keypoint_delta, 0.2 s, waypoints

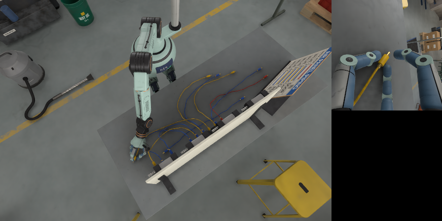R -295 1213 168, -32 58 -75, -91 -41 7, 28, tips 0 -20 145, 20 12 146, -18 12 146. Base. Camera 2083, -8 93 36, 100 8 0

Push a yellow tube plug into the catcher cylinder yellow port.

R499512500485493502515507499t500509501i490494500m509493500 B500500500
